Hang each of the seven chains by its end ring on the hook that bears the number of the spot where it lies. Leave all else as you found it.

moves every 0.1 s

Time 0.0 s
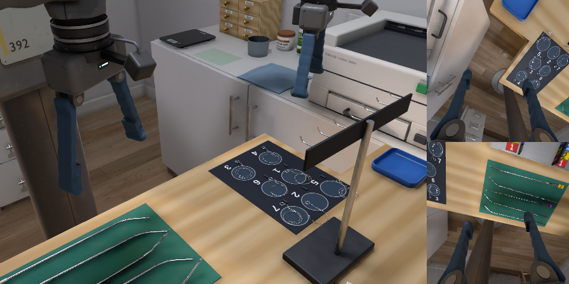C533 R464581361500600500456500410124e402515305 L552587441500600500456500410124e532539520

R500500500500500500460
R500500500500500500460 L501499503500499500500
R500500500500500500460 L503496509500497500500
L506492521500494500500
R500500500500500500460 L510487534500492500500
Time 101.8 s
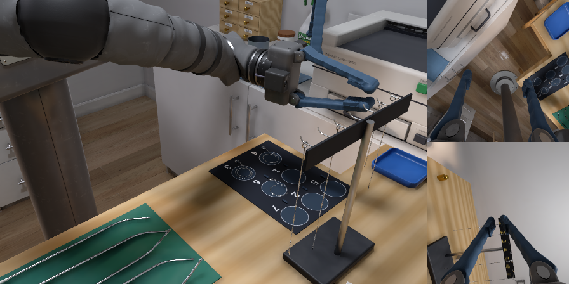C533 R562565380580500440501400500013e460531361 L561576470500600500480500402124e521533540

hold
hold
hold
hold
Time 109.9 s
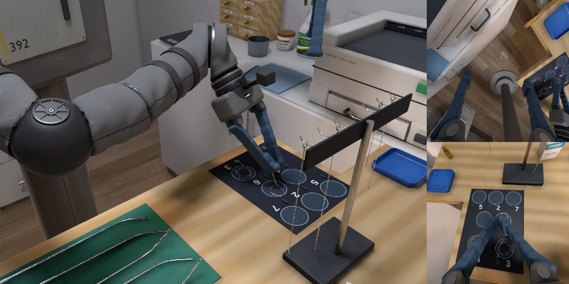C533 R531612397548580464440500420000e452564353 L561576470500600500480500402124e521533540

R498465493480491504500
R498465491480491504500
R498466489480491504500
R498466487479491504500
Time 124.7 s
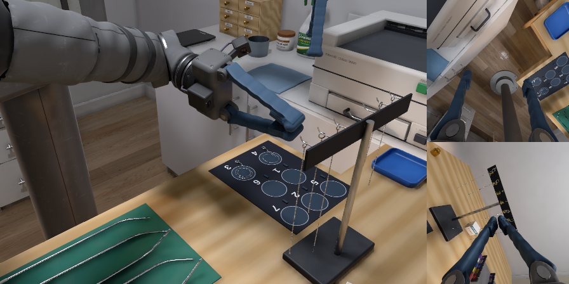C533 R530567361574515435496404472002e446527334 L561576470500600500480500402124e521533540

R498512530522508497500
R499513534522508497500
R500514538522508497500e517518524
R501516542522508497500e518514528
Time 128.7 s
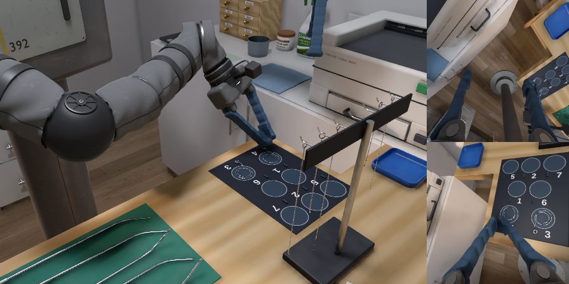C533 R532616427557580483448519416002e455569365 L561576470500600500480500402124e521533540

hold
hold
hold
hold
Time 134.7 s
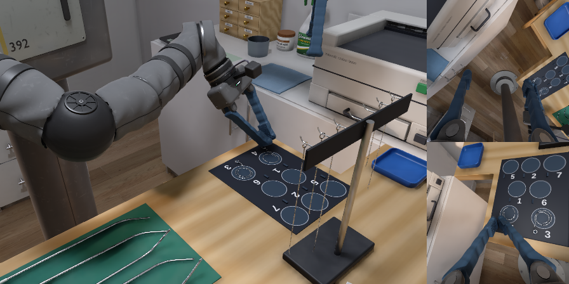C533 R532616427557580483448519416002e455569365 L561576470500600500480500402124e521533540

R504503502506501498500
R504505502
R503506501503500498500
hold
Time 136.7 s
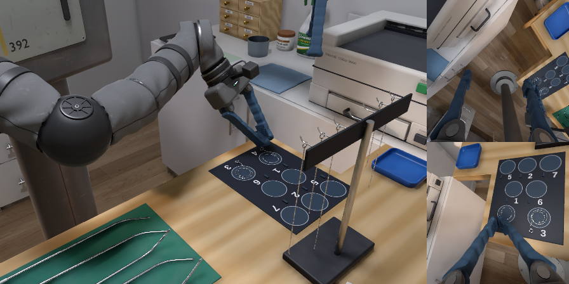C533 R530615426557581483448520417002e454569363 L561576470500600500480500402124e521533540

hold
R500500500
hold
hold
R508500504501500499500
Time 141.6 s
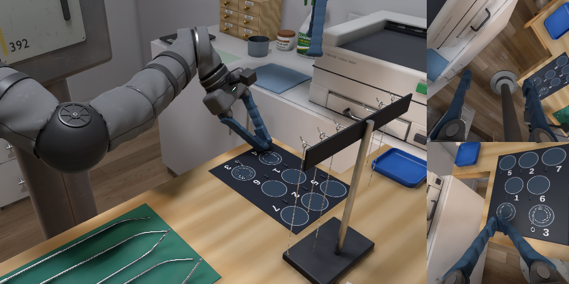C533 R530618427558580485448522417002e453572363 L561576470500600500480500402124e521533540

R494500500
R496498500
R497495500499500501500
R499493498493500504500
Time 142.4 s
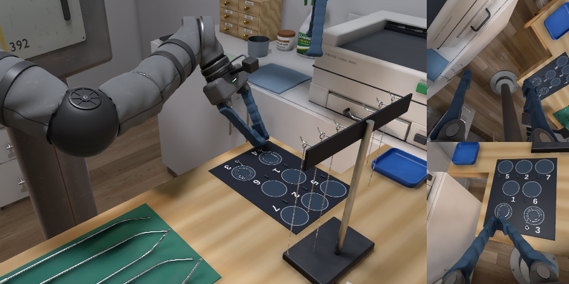C533 R528615426552582475447508415002e456568368 L561576470500600500480500402124e521533540

hold
hold
hold
hold
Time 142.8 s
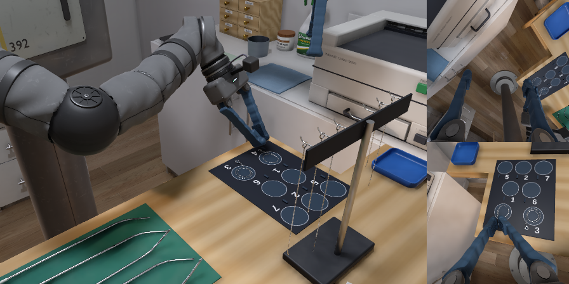C533 R528615426552582475447507415002e456568368 L561576470500600500480500402124e521533540

hold
hold
hold
hold
R504502500504500498500
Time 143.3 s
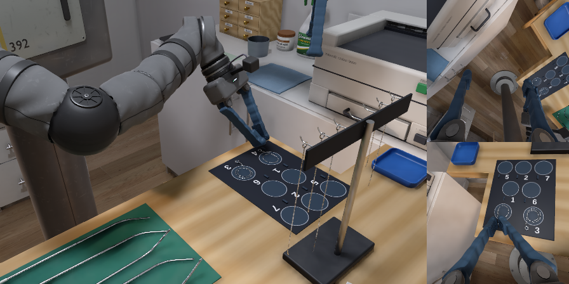C533 R528615426552582475447507415002e456568368 L561576470500600500480500402124e521533540

R508504500507500496500
R508506499
R504507500
R501506501502500499500
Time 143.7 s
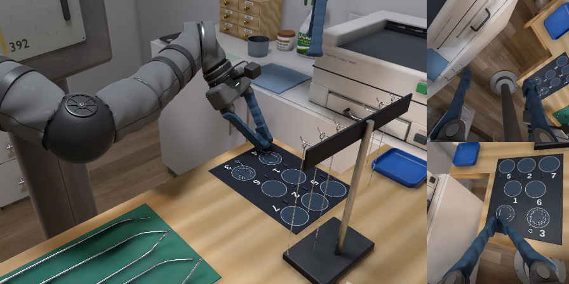C533 R530617426555581480447514416002e455570366 L561576470500600500480500402124e521533540

R500506500
R499504498502500499500
R498502497502500498500
R497502495500500500500
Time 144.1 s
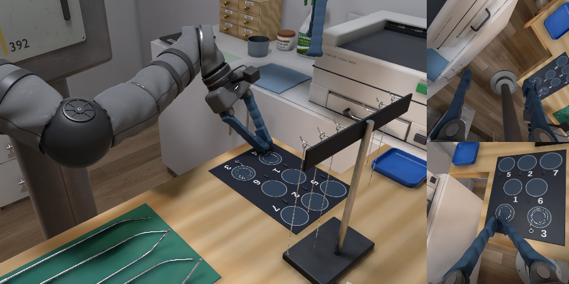C533 R530618426556581481448517417002e454571365 L561576470500600500480500402124e521533540

R497503494497500502500
R497503495494500504500
R497503496492500505500
R498503496492500505500
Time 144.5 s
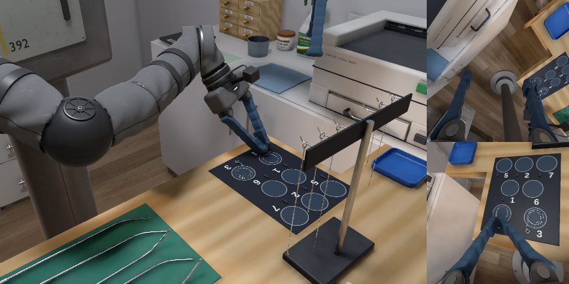C533 R529619424553582477447511416002e454570366 L561576470500600500480500402124e521533540

R499503497493500504500
R499503497496500503500
hold
hold
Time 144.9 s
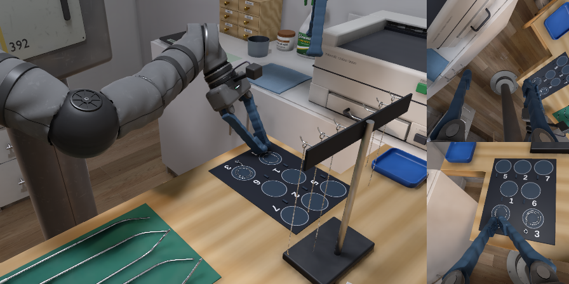C533 R529619424550582473447504415002e456569368 L561576470500600500480500402124e521533540

hold
hold
R499502498
R499501497499500501500
R499501496
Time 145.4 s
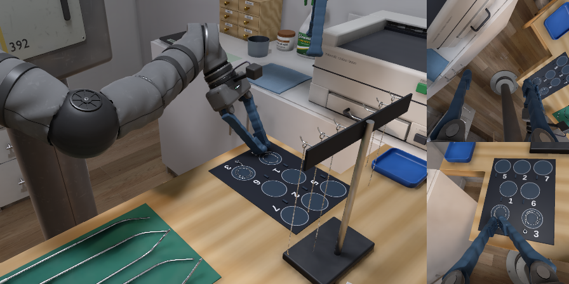C533 R529619423550582472447504415002e456569368 L561576470500600500480500402124e521533540

R499500496
R499498497500500499500
R500495499501500499500
R502491502503500498500
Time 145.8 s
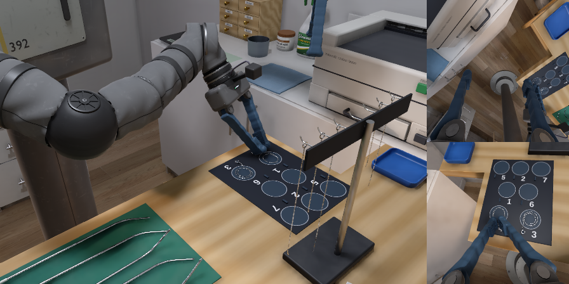C533 R528618422550582473447504415002e455569367 L561576470500600500480500402124e521533540

R504489505504500498500e502494497
R503492505503500498500
R502496503
hold
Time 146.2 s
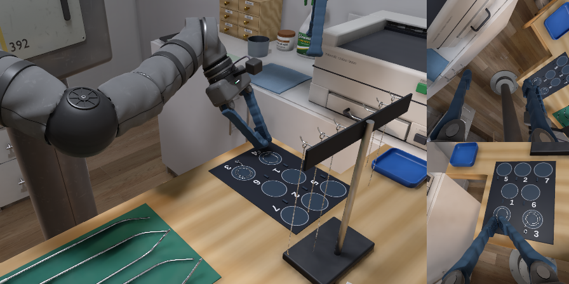C533 R529615424552582476447508415002e456568367 L561576470500600500480500402124e521533540

hold
R501504500502500498500
R501509501503500497500
R501510501
R500508500
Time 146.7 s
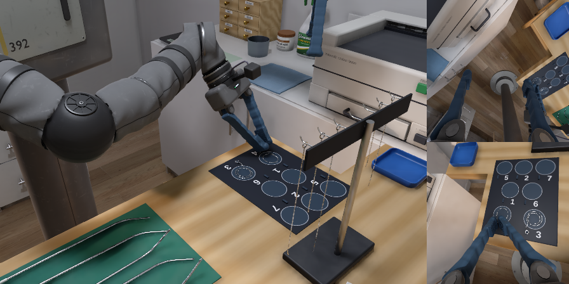C533 R530618424554581477447511416002e455569366 L561576470500600500480500402124e521533540

R499505499
R498503497
R497502496498500501500
R496503494497501503500
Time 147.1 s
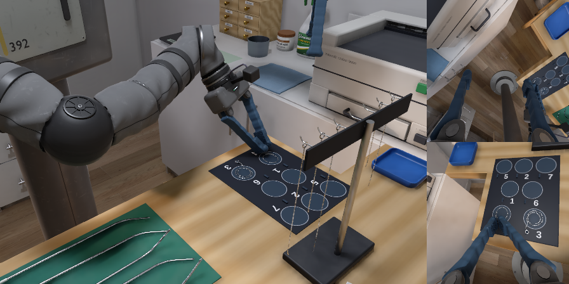C533 R529618424554581477448511416002e454570365 L561576470500600500480500402124e521533540

R497503493495501504500
R497503494495500504500
hold
R499503498498500501500
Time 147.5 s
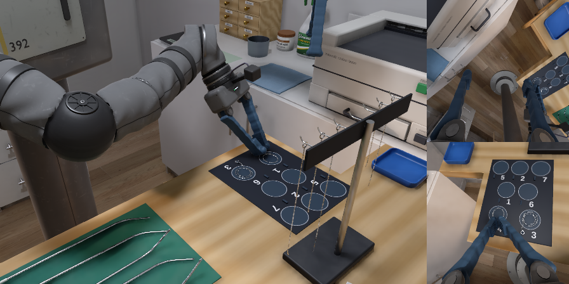C533 R528619422551582473447505415000e455569366 L561576470500600500480500402124e521533540

hold
R500502500
hold
R500501500
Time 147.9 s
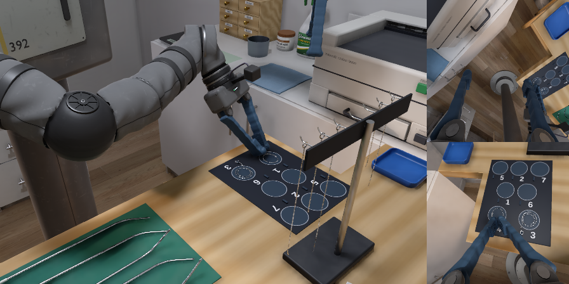C533 R528619421551582472447504415000e455569366 L561576470500600500480500402124e521533540

R500496500
R500488500499500500500
R501475498496498501500
R501465496491496501500
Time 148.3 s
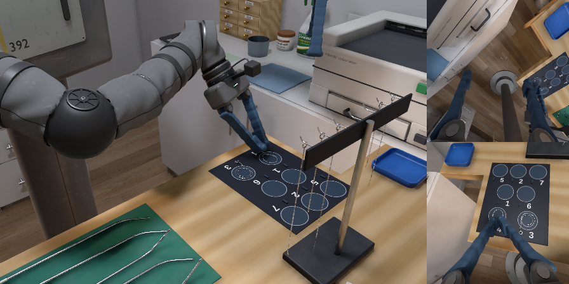C533 R528615421550581471447503415000e456567366 L561576470500600500480500402124e521533540

R501459492485494502500
R501458489481493503500
R502459485479492503500
R503460482478491503500
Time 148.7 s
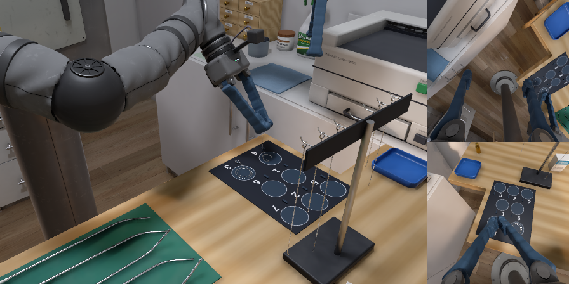C533 R528601418552576460455484412000e460557368 L561576470500600500480500402124e521533540

R503461479478491503500
R504462478477491503500e506458499
R505464475478492503500e505454497
R505465473478492503500
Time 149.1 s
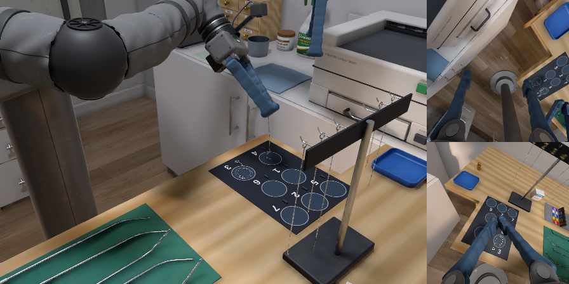C533 R530587410555564447466459415000e462543368 L561576470500600500480500402124e521533540

R505467470478492503500
R506469469478491503500e497471489
R507471467478491503500e496470488
R507472466478492503500
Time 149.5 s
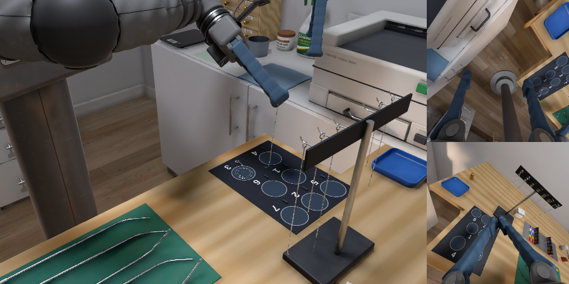C533 R532576399560550437476437426000e461532364 L561576470500600500480500402124e521533540

R507474466478492503500
R508476465478492503500
R509477464478491503500
R510479463478491503500
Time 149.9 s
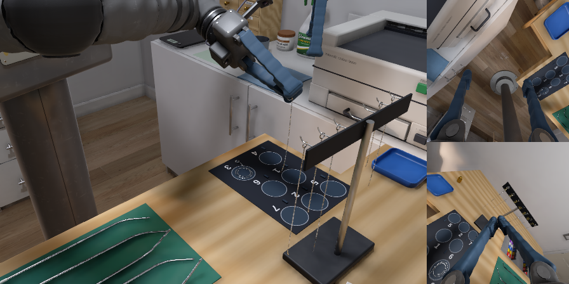C533 R535567387565535432486418444000e458527357 L561576470500600500480500402124e521533540

R511481462478491503500
R512483462478491503500
R514485462478491503500
R515487463478491503500e485489477
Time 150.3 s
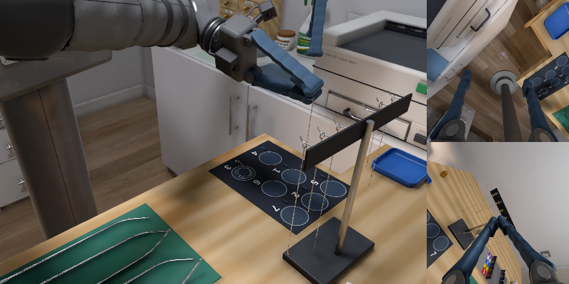C533 R539561375571521433493407464000e454524347 L561576470500600500480500402124e521533540

R516491466478491503500
R515493471478491503500
R512496479481492502500
R509498486485494502500
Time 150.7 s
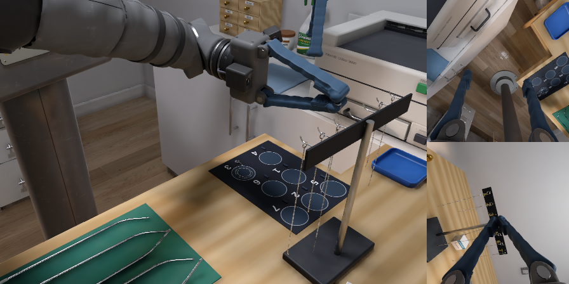C533 R545558363578504438499400493000e450520342 L561576470500600500480500402124e521533540

R505500493492496501500
hold
hold
hold
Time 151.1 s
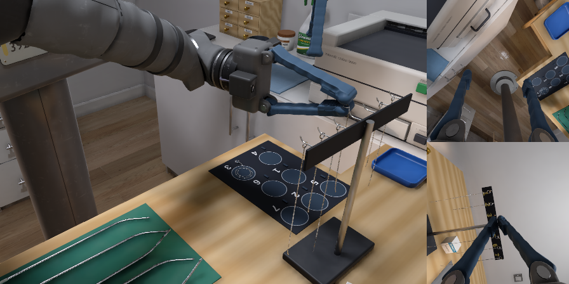C533 R546558361580500440500400500000e449519341 L561576470500600500480500402124e521533540

hold
hold
hold
hold
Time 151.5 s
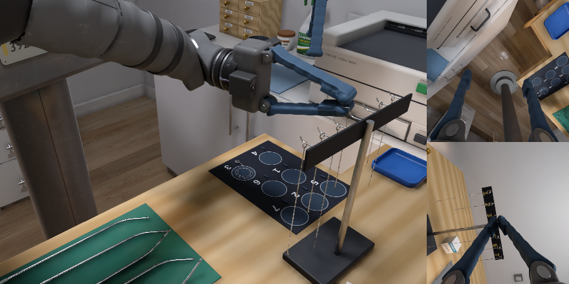C533 R546558361580500440500400500000e449519341 L561576470500600500480500402124e521533540

hold
hold
hold
hold
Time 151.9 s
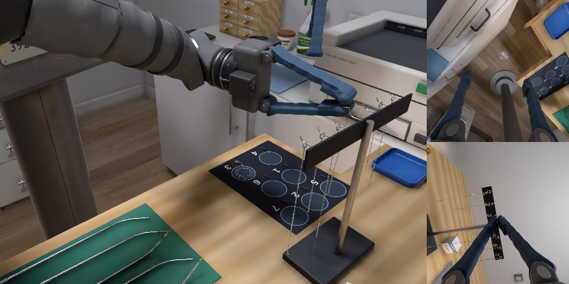C533 R546558361580500440500400500000e449519341 L561576470500600500480500402124e521533540

hold
hold
hold
hold
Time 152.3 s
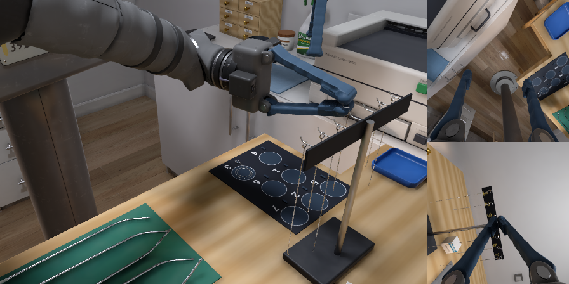C533 R546558361580500440500400500000e449519341 L561576470500600500480500402124e521533540

hold
hold
hold
hold
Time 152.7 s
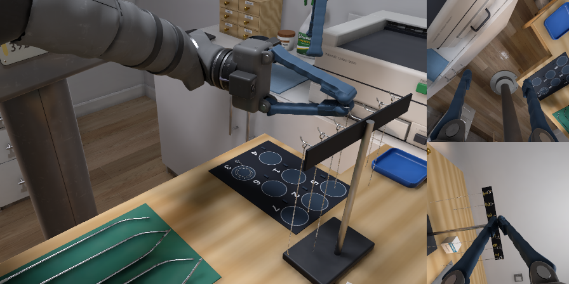C533 R546558361580500440500400500000e449519341 L561576470500600500480500402124e521533540

hold
hold
hold
hold
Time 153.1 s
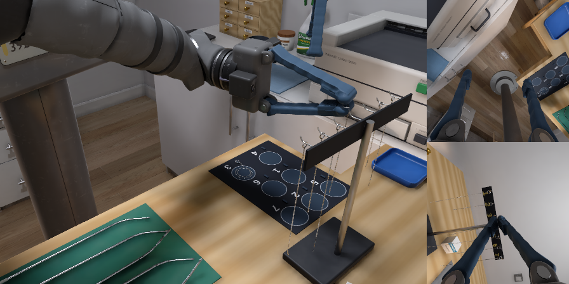C533 R546558361580500440500400500000e449519341 L561576470500600500480500402124e521533540

hold
hold
hold
hold
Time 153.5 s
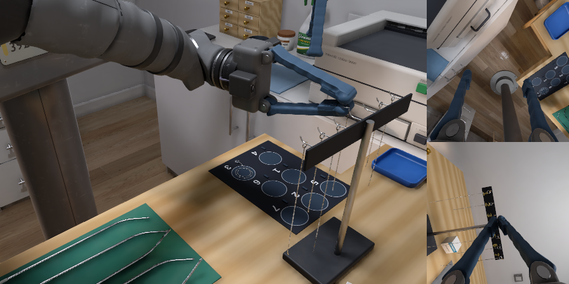C533 R546558361580500440500400500000e449519341 L561576470500600500480500402124e521533540

hold
hold
hold
hold
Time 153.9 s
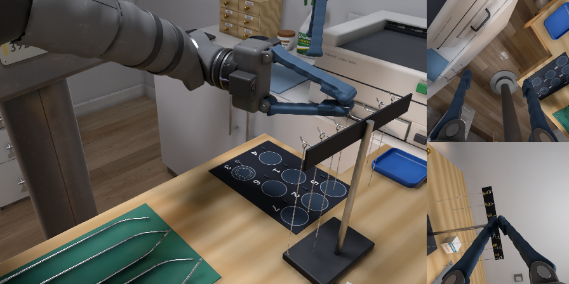C533 R546558361580500440500400500000e449519341 L561576470500600500480500402124e521533540

hold
hold
hold
hold
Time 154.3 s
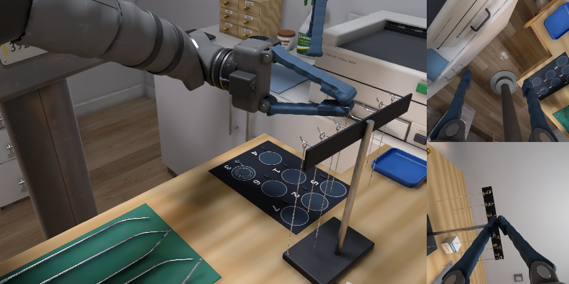C533 R546558361580500440500400500000e449519341 L561576470500600500480500402124e521533540

hold
hold
hold
hold
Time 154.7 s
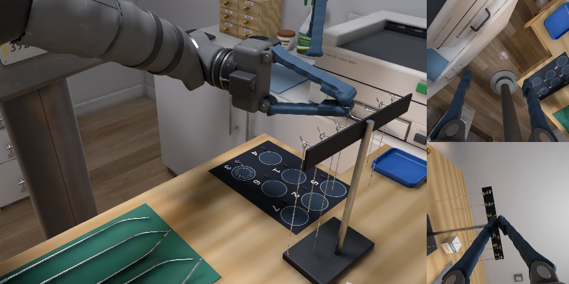C533 R546558361580500440500400500000e449519341 L561576470500600500480500402124e521533540

hold
hold
hold
hold
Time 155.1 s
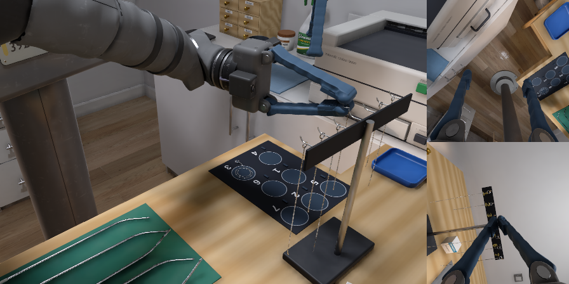C533 R546558361580500440500400500000e449519341 L561576470500600500480500402124e521533540

hold
hold
hold
hold
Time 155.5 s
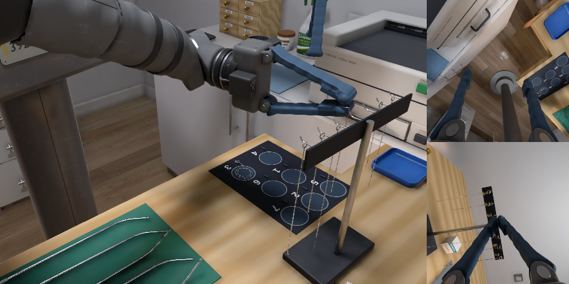C533 R546558361580500440500400500000e449519341 L561576470500600500480500402124e521533540

hold
hold
R500499498499500501500
R500499497
